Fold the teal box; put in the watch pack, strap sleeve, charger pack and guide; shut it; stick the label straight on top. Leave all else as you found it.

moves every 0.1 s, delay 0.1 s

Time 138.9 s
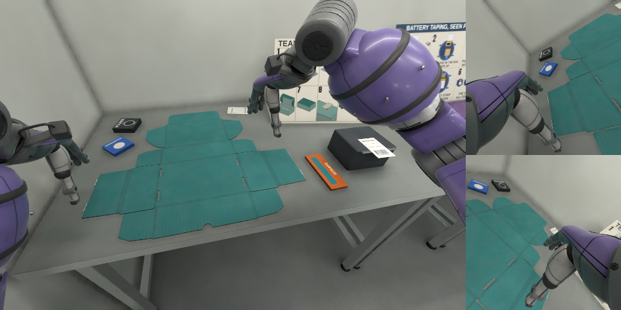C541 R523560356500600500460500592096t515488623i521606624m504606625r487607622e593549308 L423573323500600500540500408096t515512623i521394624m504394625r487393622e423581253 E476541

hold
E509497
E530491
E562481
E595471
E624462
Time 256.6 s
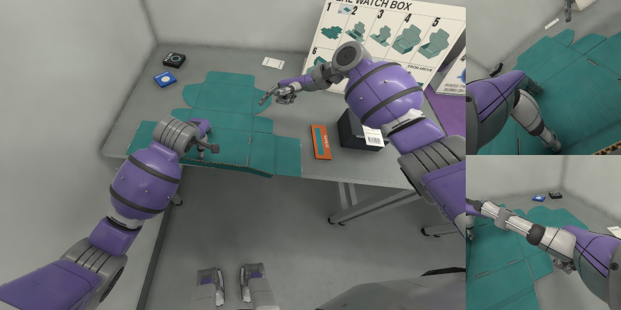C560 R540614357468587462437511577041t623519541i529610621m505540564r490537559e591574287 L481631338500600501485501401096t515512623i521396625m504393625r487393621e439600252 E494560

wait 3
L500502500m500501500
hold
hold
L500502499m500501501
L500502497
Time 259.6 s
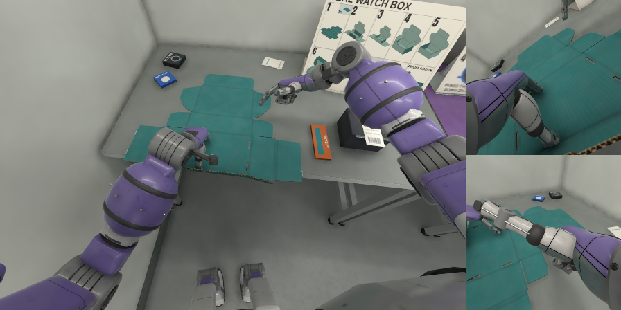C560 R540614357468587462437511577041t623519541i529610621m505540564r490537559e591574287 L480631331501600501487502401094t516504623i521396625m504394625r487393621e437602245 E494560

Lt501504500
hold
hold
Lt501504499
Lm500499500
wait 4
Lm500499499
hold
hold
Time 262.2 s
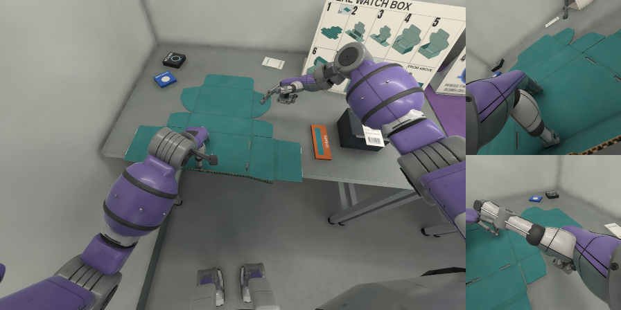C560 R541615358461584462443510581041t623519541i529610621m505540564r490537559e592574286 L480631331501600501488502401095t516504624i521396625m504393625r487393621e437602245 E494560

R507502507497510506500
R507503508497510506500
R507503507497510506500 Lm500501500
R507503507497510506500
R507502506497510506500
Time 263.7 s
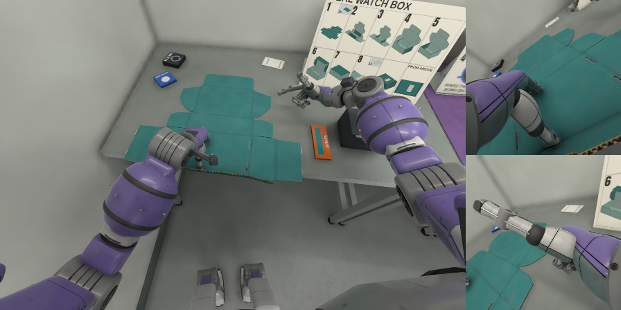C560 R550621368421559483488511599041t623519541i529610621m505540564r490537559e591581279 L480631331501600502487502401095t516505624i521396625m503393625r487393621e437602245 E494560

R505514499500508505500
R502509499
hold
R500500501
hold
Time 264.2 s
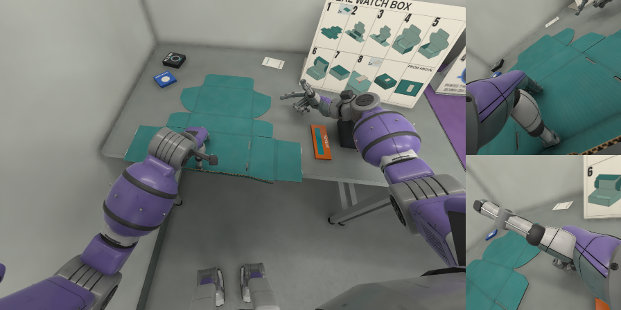C560 R551626368416553491497511599041t623519541i529610621m505540564r490537559e589584276 L480631331501600501487502401095t516505624i521396625m504394625r487393621e437602245 E494560

hold
L500502499501500500500
L500502498503500500500t500503499
L500503497504500500500m501500500
L500503497504500499500
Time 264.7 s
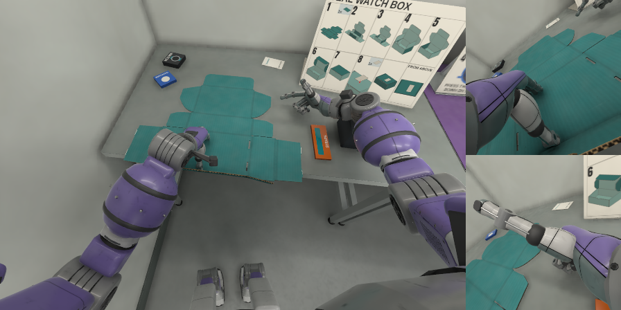C560 R551626368416553491497511599041t623519541i529610621m505540564r490537559e589584276 L480631331501600504487504401095t516505623i521396625m504394625r487393621e437602243 E494560

L499503498505500499500
L499504498505500500500
L499504497505500500500
L499504497505500499500m500500501
R500500500 L499504497505500499500
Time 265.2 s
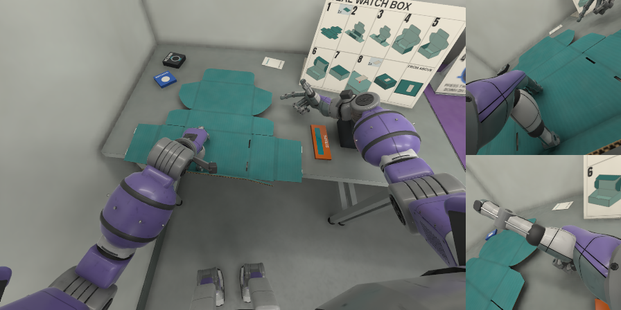C560 R551626368416553491497511599041t623519541i529610621m505540564r490537559e589584276 L480630331502599512488513402095t516505623i521396625m505394625r487393621e435602239 E494560

L499504497505500500500m499500501
L500504497505500500500m499500500
L500504498505500499500
L499504498505500499500
L499504498506500500500
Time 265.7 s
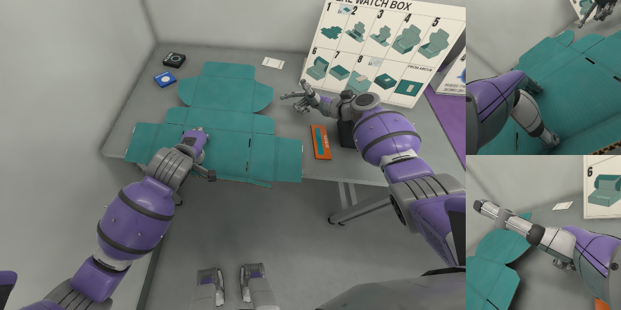C560 R551626368416553491497511599041t623519541i529610621m505540564r490537559e589584276 L480630330504598521488521403095t515505623i521396625m504394626r487393621e435602234 E494560

L499504497506500500500
L499505497505500499500
L499505498504500499500
hold
L499505499t501503500
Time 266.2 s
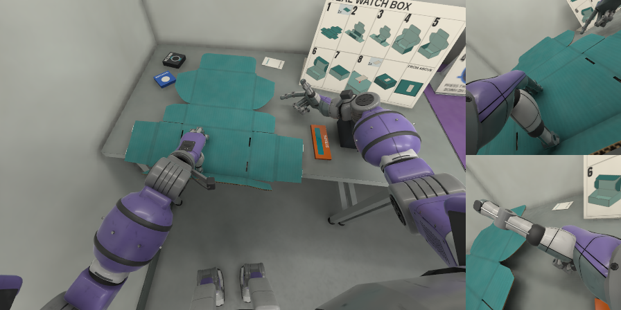C560 R551626368416553491497511599041t623519541i529610621m505540564r490537559e589584276 L480629330505596528488529405095t516505623i521396625m504393625r487393621e434602230 E494560

hold
Lm500501500
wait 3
L499504499
hold
Lt501504499
L500505500m500502500
R497500501 L500504500
R491500502
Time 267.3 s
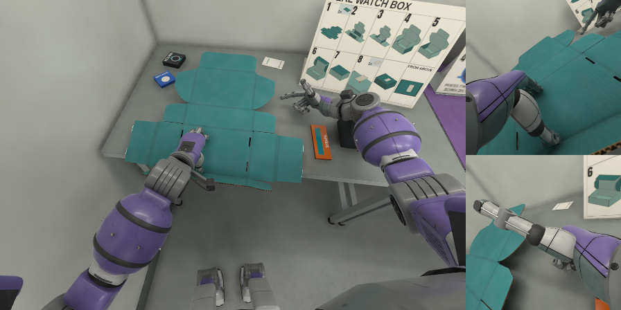C560 R551626368416553491497511599041t623519541i529610621m505540564r490537559e589584276 L480629330505596529488529405095t516505623i521396625m504393625r487393621e434602230 E494560

R487500502
R485501502
R485501502
R485501503500501500500 L500505499
R486500503 Lm500500501
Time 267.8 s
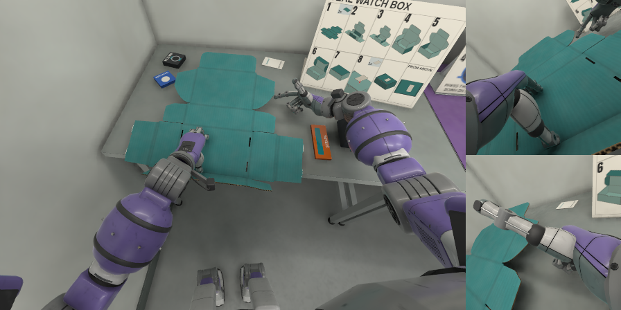C560 R544626369416554491497511599041t623519541i529610621m505540564r490537559e586586277 L480629330505596529488529405095t516505623i521396625m504394625r487393621e434602230 E494560

R486501502e497500502
R486501502
R488500502
R489500502
R490500502
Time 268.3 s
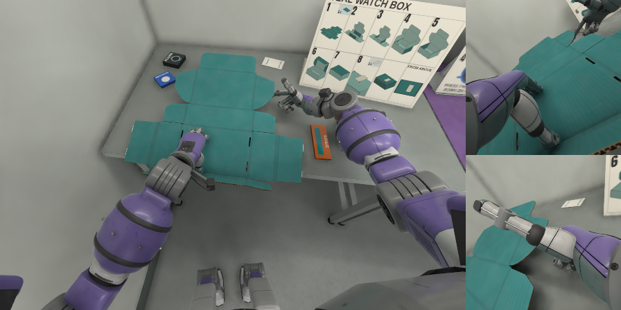C560 R537626371416553492497511599041t623519541i529610621m505540564r490537559e584586278 L480629330505596529488529405095t516505623i521396625m504394626r487393621e434602230 E494560

R492499502
R496495501 L500504499
R499493501 Lm500500499
hold
R500499500 Lm500499499
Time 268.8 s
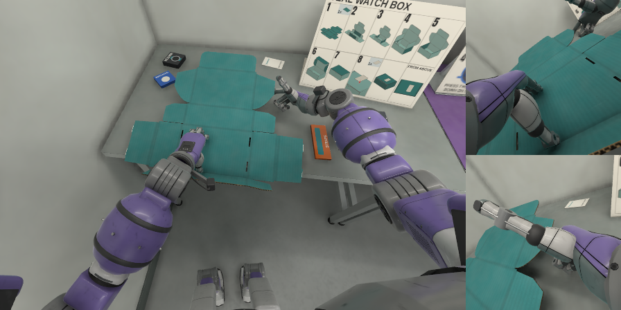C560 R535625371416553492498511599041t623519541i529610621m505540564r490537559e584586278 L480629330505596529488529405095t516505623i521396625m504394626r487393621e434602230 E494560

L500505500
hold
hold
Lt502503500m501499501
L500505500498500500500
L500506501497500501500
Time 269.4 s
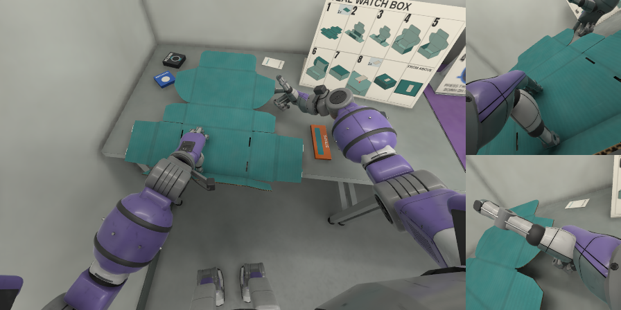C560 R535624371416553492498511599041t623519541i529610621m505540564r490537559e584586278 L480629330505596528488528405095t516505623i521396625m504394625r487393621e434602231 E494560

L500507501496500501500
L500507501495500501500m500499500
L500507501495500500500
L500507501495500500500
L500507501495500501500
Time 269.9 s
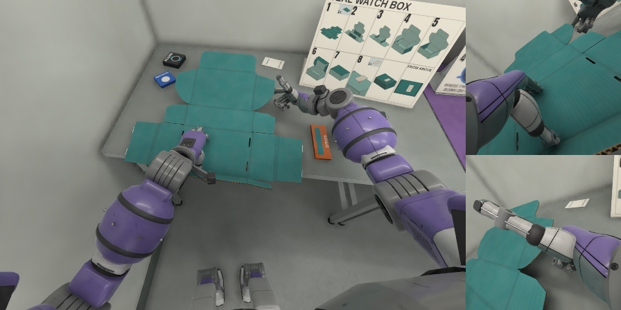C560 R535624371416553492498511599041t623519541i529610621m505540564r490537559e584586278 L480630330504598521488522403095t516505623i521396625m504394625r487393621e435602234 E494560

L500507501495500501500t502503499
L500507501494500501500
L500507501494500501500
L500507501495500500500
L500507500495500500500
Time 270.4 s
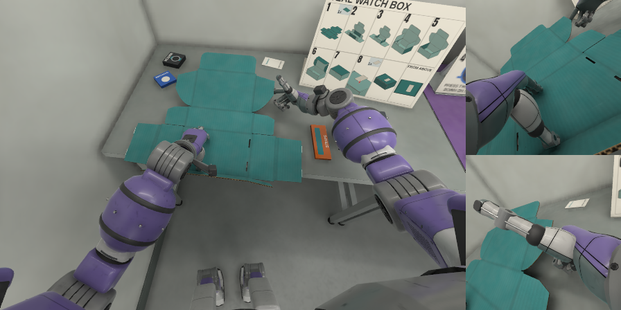C560 R535624371416553492498511599041t623519541i528610621m505540564r490537559e584586278 L480630331502599512487513402096t516506623i521396625m504394625r487393621e436602239 E494560

L500507500494500501500
L500507500493500501500m499498500
L500507501493500501500
L500507501494500501500t502503500
R500499501500500500500 L500507500496500500500
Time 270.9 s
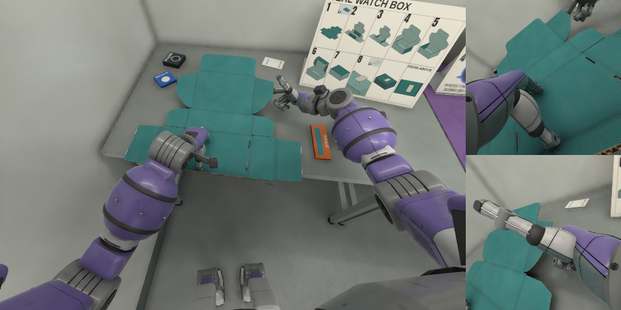C560 R535624371416553492498511599041t623519541i528610621m505540564r490537559e584586278 L480631331501600504487504401096t516506623i521396625m504394625r487393621e437602243 E494560

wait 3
Lm500497500
hold
hold
Lm500496500
hold
Lm500496501
hold
hold
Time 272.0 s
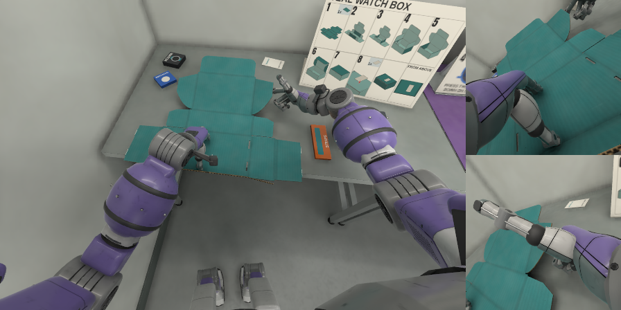C560 R535624371416553492498512599041t623519541i528610621m505540564r490537559e584586278 L480631332501600503487503401096t517506623i521396625m504393626r487393621e437602245 E494560

hold
hold
hold
Lm500498499
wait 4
Lm500499500
hold
hold
hold
Lm500500501
hold
hold
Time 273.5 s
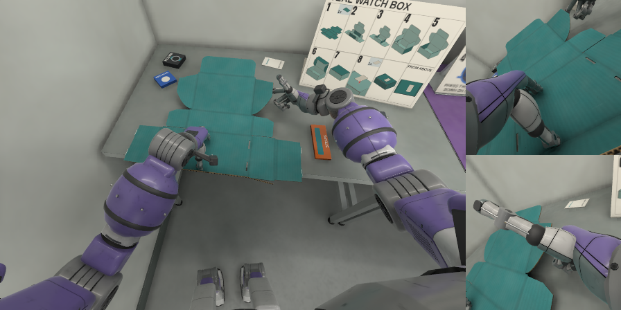C560 R535624371416553492498512599041t623519541i528610621m505540564r490537559e584586278 L480631332501600502487503401096t517506623i521396625m504393625r487393621e437602245 E494560

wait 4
Lm500500501
Lm500501501
hold
R500499499
R500495498 Lm500501500
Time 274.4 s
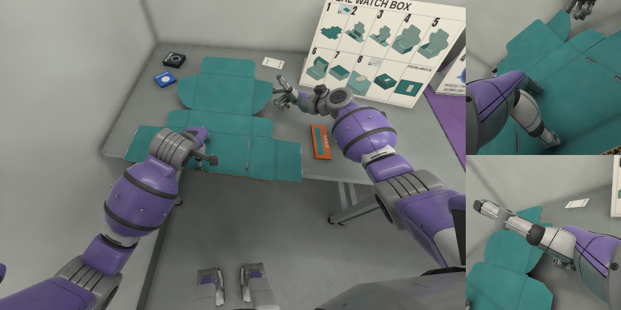C560 R535624371416553492498512599041t623519541i528610621m505540564r490537559e584586278 L480631332501600503487503401096t517507623i521396625m504393626r487393621e437602245 E494560

R500491497501499500500
R499488496
R499488495
R500488494
R500487494 L500507498
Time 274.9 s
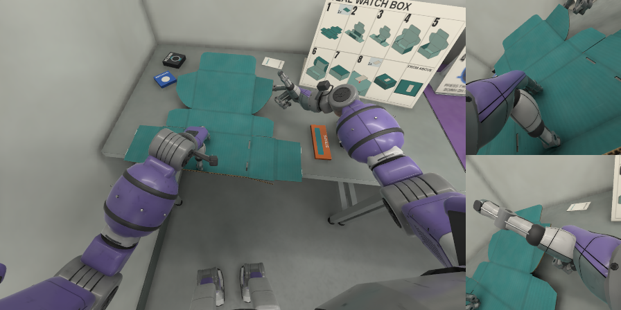C560 R534619369416553491497511599041t623519541i528610621m505540564r490537559e587586276 L480631332501600503487503401096t517507623i521396625m504393625r487393621e437602245 E494560

R499486493
R499488493 Lm500501501
R498487492
R498487492
R498488491
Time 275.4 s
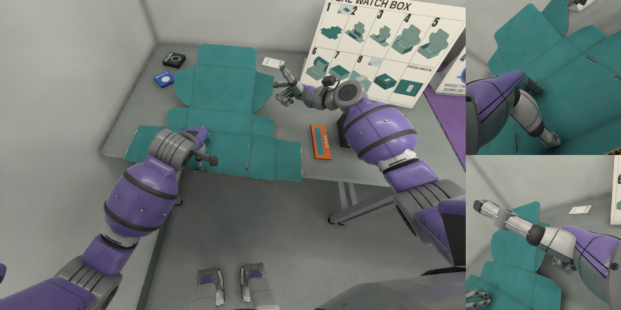C560 R534612364416553492497511599041t623519541i527610621m505540564r490537559e592585272 L480631332501600503487503401096t516507623i521396625m504393625r487393621e437602244 E494560

R498488491
R498489491
R498490490
R498489489
R498490489
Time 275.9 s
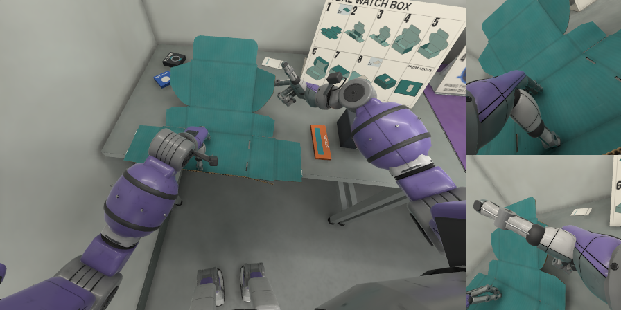C560 R533606359416553492497511599041t623519541i527611621m505540564r490537559e596584268 L480631332501600503487503401096t516507623i521396625m504393625r487393621e437602244 E494560

R498490489 Lm500502501
R498491488
R498491488
R498492489
R499495494
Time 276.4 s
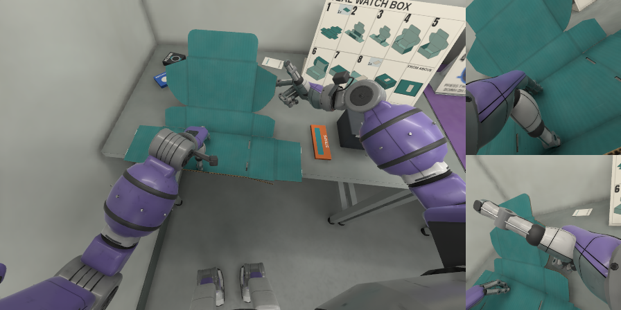C560 R532601353416553492497511599042t623519541i527611621m505540564r490537559e600582263 L480631332501600503487503401096t516507623i521396625m504393625r487393621e437602245 E494560

Lm501502502
hold
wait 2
L500507497498500500500
Lm500501500
hold
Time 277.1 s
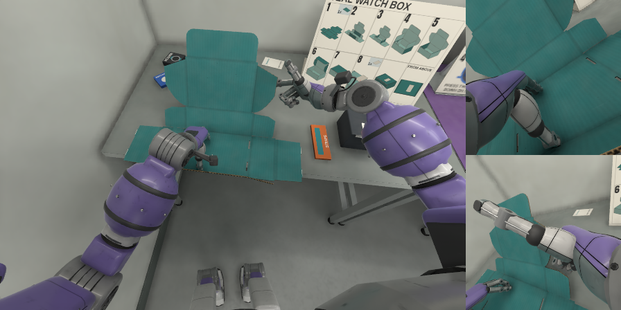C560 R532601352416553491497511599042t623519541i527611621m505540564r490537559e600582263 L480631332501600503487503401096t517507623i521396625m504393626r487393621e437602245 E494560

Lm500502500
hold
R499499498
R499497492
R498494487
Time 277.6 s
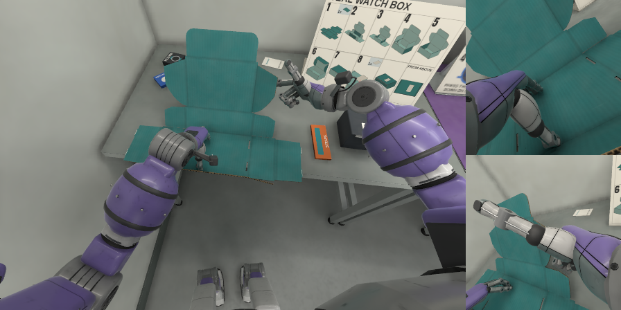C560 R532600351416553492497511599042t623519541i527611621m505540564r490537559e601582262 L480631332501600503487503401096t517507623i521396625m504393625r487393621e437602245 E494560

R497493485500499500500
R497494485e510495491
R497495484
R497495484
R497495484 L500507498
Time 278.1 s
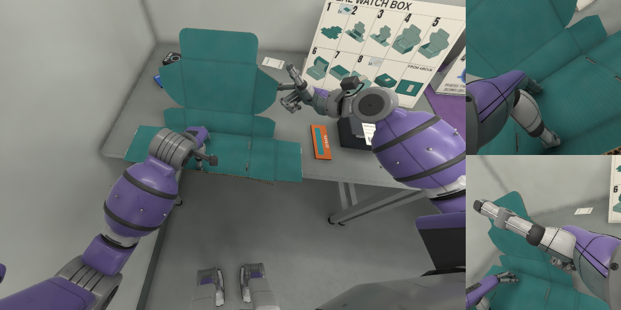C560 R531597344416553491497511599042t623519541i528612621m505540564r490537559e605580257 L480631331501600502487502401096t516507623i521396625m504393625r487393621e437602244 E494560

R497496483
R497497483 Lm500503500
R497498483
R497498483
R497499483 Lm500503501
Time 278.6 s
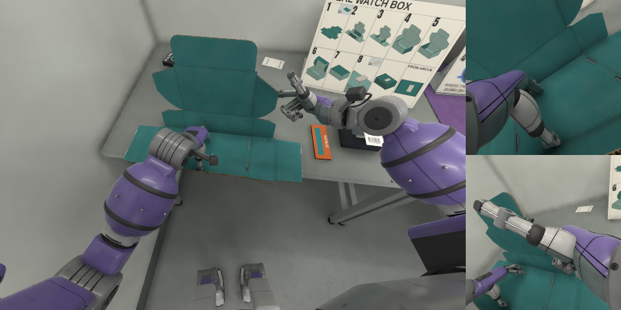C560 R529595334416553491497511599042t623519541i528612621m505540564r490537559e609578249 L480631331501600502487502401096t516507623i521396625m504393624r487393621e437602245 E494560

R497500485
R497501486
R497501485 Lm500503502
R497501485
R497502487
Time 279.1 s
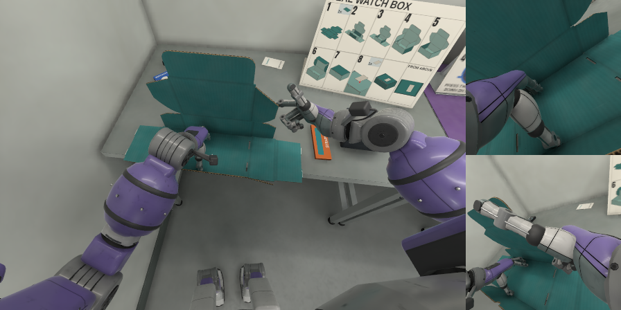C560 R528595326416553491497511599042t623519541i528612621m505540564r490537559e610577244 L480631331501600502487502401096t516507623i521396625m504394625r487393621e437602245 E494560

R497503487
R498503487
R498502489
R499502494
hold
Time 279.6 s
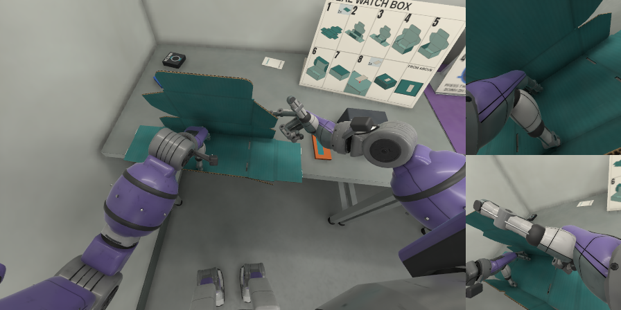C560 R527596320416553491497511599042t623519541i528612621m505540564r490537559e611576239 L480631332501600502487503401096t516507623i521396625m504394626r487393621e437602245 E494560

hold
hold
R499500500
Lm500502500
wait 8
Lm499503501
hold
hold
hold
hold
Lm500503502
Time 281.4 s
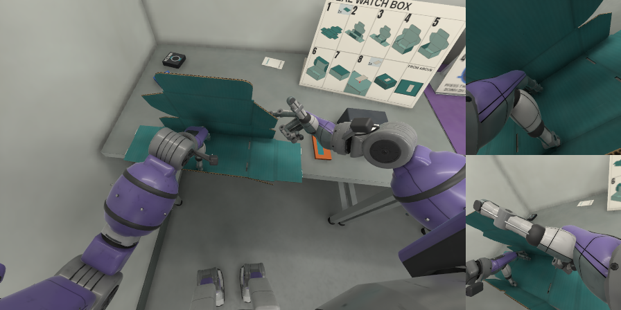C560 R527597320416553491497511599042t623519541i529612621m505540564r490537559e611576238 L480631331501600502487502401096t516507623i521396625m504394625r487393621e437602245 E494560

hold
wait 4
Lm500502500
hold
hold
hold
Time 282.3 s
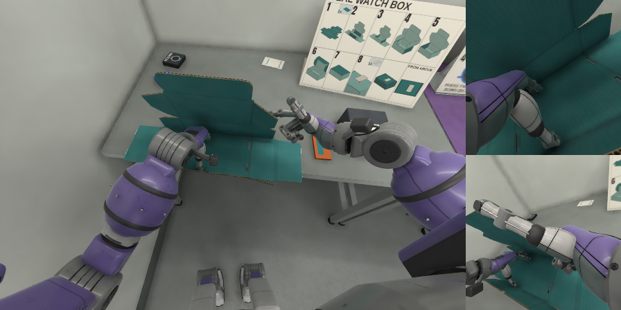C560 R527597320416553491497511599042t623519541i529612621m505540564r490537559e611576238 L480631331501600502487502401096t516507623i521396625m504394625r487393621e437602245 E494560

hold
R501499507
R502498515
R502497518
R502497518
R503498519
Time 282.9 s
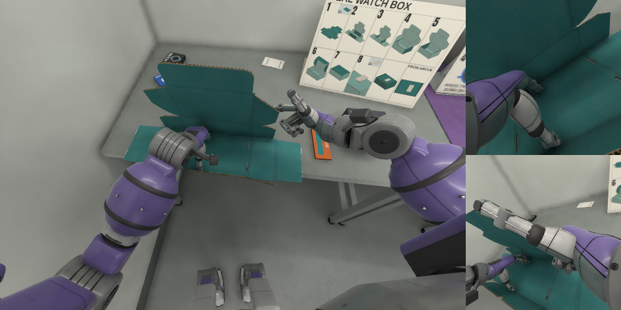C560 R528596326416553491496511599042t623519541i529611621m505540564r490537559e610577244 L480631331501600502487502401096t516507623i521396625m504394625r487393621e437602245 E494560

R503499520
R502500520
R502500520
R502501519
R502503519
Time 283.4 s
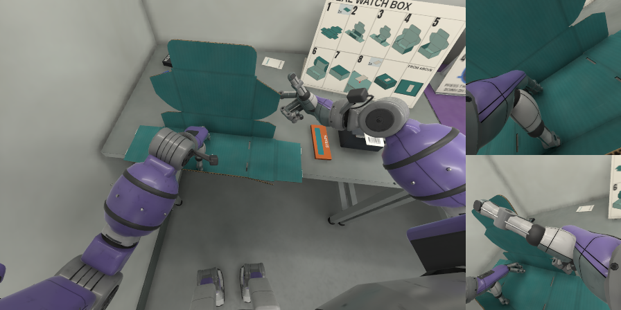C560 R530595335416553491496511599042t623519541i529611621m505540564r490537559e609578251 L480631331501600502487502401096t516507623i521396625m504394625r487393621e437602245 E494560

R503504520
R502505520
R502506518
R501507516
R502507516
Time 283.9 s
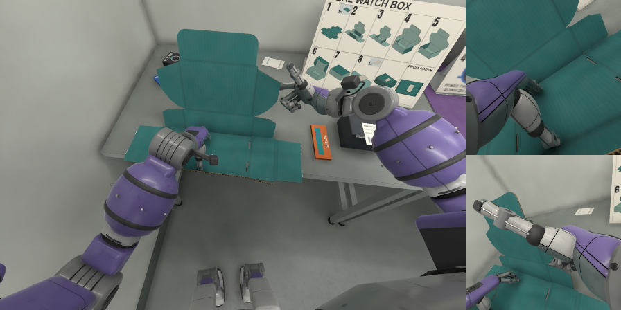C560 R531597345416553491496511599041t623519541i529610621m505540564r490537559e605580259 L480631331501600502487502401096t516507623i521396625m504394625r487393621e437602245 E494560

R502507515
R502507513
R501507511
R501507510
R501506510
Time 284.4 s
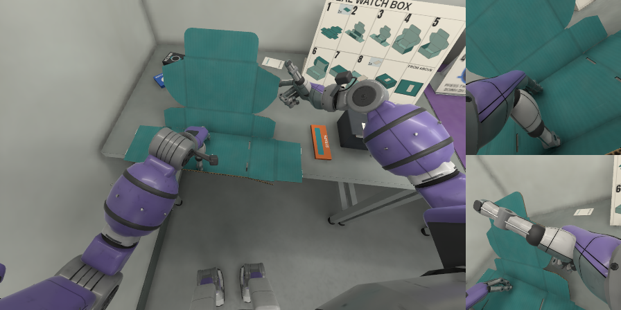C560 R532601353416553491496511599041t623519541i529610621m505540564r490537559e600582264 L480631331501600502487502401096t516507623i521396625m504394625r487393621e437602245 E494560

R500504507
hold
hold
hold
hold
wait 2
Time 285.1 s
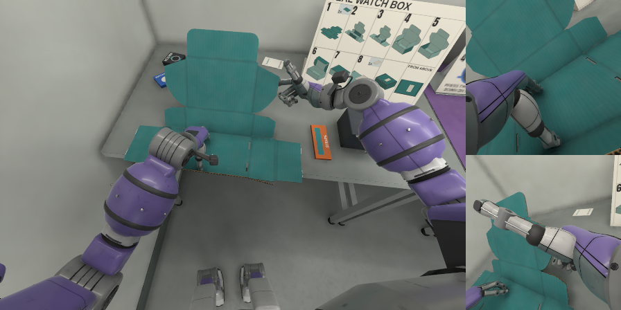C560 R532603356416553491496511599041t623519541i529610621m505540564r490537559e599582266 L480631331501600502487502401096t516507623i521396625m504394625r487393621e437602245 E494560

L497494503499501501500t500495503i500502501m500504501r500503500
L494488506498502501500t499496502i500505501m500506501r500505500
L486489508499502500500m500504500r500505500
L479496506500503500500i501504500m500503499r500505500
L476499505500503500500t499500499m500503499r500505500
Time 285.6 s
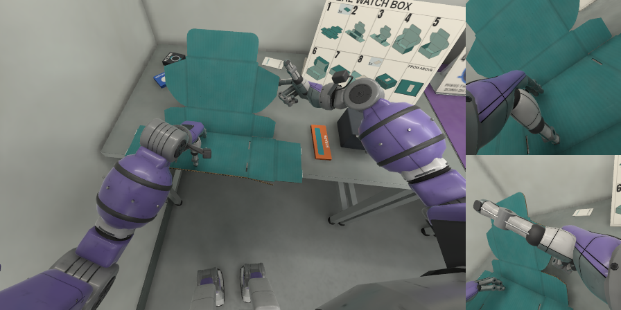C560 R532603356416553491496511599041t623519541i529610621m505540564r490537559e599582265 L475627334500600501484501401087t515503625i521402626m504399626r488399621e433600248 E494560

L476498506500503500500t500501500i500499500m500499500
L477499506500503500500t500489501i500505501m500503500
L476500506500503500500t500501500i500501500m500502500
L477500506500502500500t500493501i500504501m500504500
L477500506500502500500t500487500i500507500m500505500
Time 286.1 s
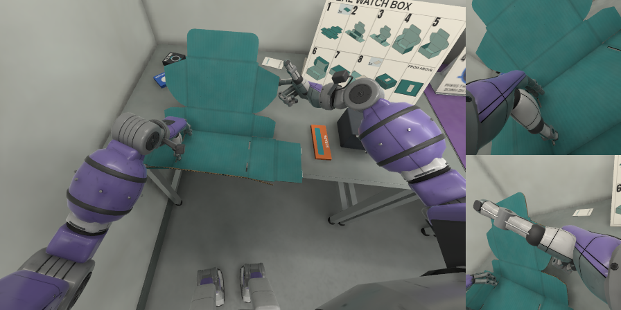C560 R532603356416553491496511599041t623519541i529610621m505540564r490537559e599582266 L463627337500600501479501402080t515499626i521405626m504402625r488402621e426598248 E494560

L477500507500503500500t500504499i500499499m500501500
L475501507500504500500m500499500
L475501506500503500500
L474502505500503500500t500505499i500497500
L475502505500503500500
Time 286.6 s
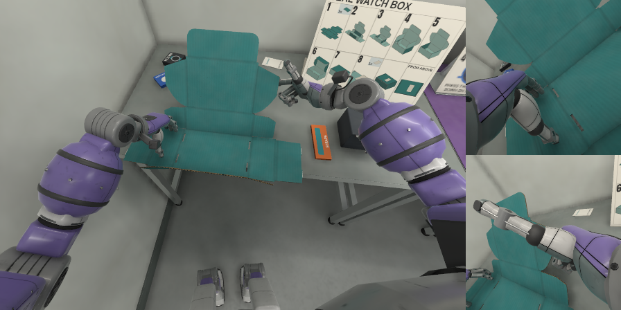C560 R532603356416553491496511599041t623519541i529610621m505540564r490537559e599582266 L449627341500600501473501404085t515503625i521403625m504403625r488402621e416593249 E494560

L476502505500503500500
L476502506500503500500
L475502506500503500500
L476502505500503500500
L476503505500503500500
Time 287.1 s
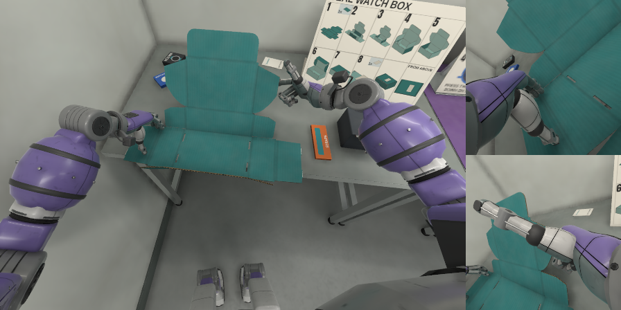C560 R532603356416553491496511599041t623519541i529610621m505540564r490537559e599582266 L436628344500600501467501406086t515504624i521402626m504403625r488402621e410588250 E494560

L481507503
L486511502500501500500
L493509501
hold
L499503499
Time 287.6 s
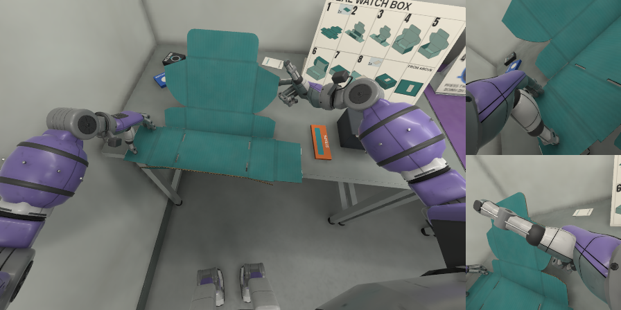C560 R532603356416553491496511599041t623519541i529610621m505540564r490537559e599582266 L430631346500600501465501406086t515504624i521402626m505403625r488402621e408587250 E494560

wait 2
R500500500 L500505499m498499501
L500507499
L499509499
hold
L499510499
hold
Lt499498501m498497501
hold
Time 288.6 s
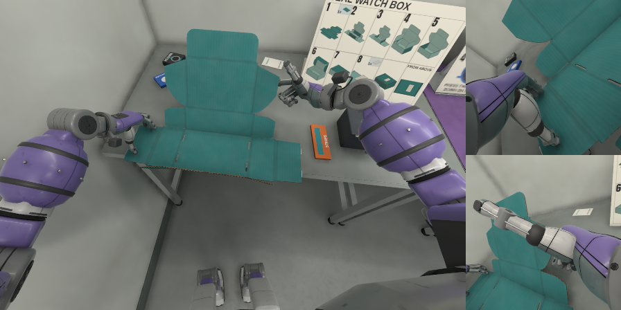C560 R532603356416553491496511599041t623519541i529610621m505540564r490537559e599582266 L430631346500600502465502406086t515505624i521402626m505404625r488402621e408587251 E494560

hold
Lm498496501
Lt499497500
Lm497495501
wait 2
R498497495 Lt499496501m497495501
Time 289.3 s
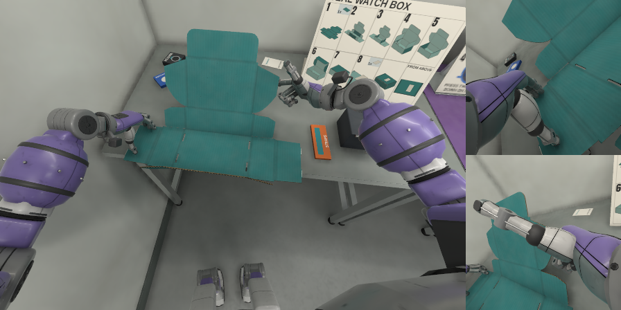C560 R532603356416553491496511599041t623519541i529610621m505540564r490537559e599582266 L430631346500600502465502406086t515505624i521402626m504404625r488402621e408587251 E494560

R497493489500501500500
R497491486 Lm498494501
R497491487 Lt499496500m498494500
R497492487 Lt499496500
R496493485
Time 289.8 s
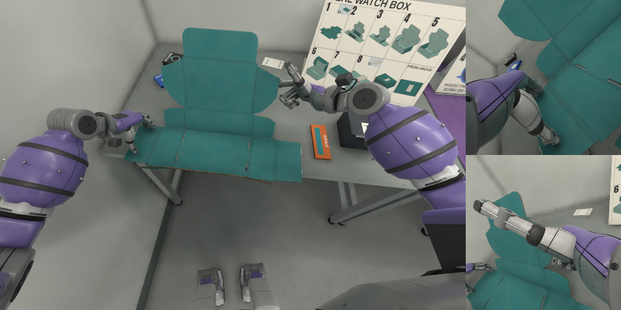C560 R531599350416553492497511599041t623519541i529610621m505540564r490537559e602581262 L430631346500600502465502406086t515504625i521402626m503403625r488402621e408587251 E494560

R496493483 Lm499495500
R497493483
R497495482 Lt499495501m499496501
R497497482
R497498482
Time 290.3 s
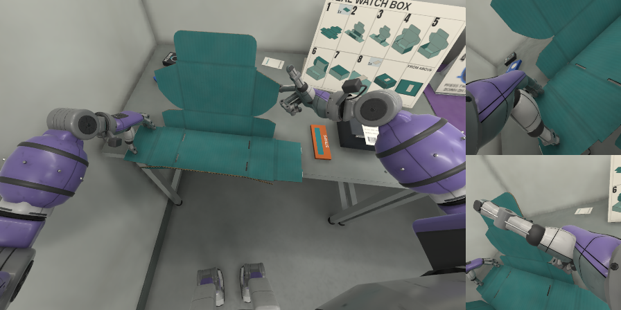C560 R530596339416553492497511599041t623519541i529611621m505540564r490537559e607578253 L430631346500600502465502406087t515504624i521402626m504402625r488402621e408587251 E494560

R496498481 Lt498495501
R496500481 Lm499497501
R496501482
R496502482
R497503482 Lt498494501m500497501
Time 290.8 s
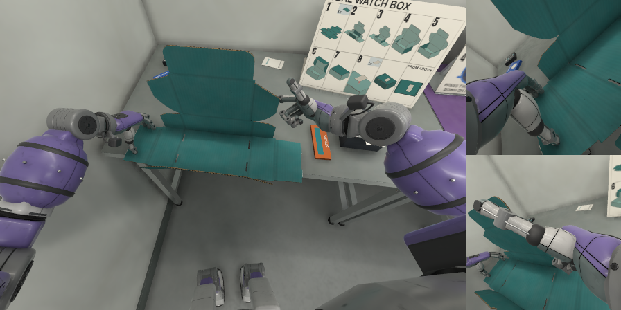C560 R528595330416553492498511599042t623519541i529611621m505540564r490537559e610577247 L430631346500600502465502406087t515504624i521402626m504402625r488402621e408587251 E494560

R497504482
R496504483
R496505483
R497506484
R497506485
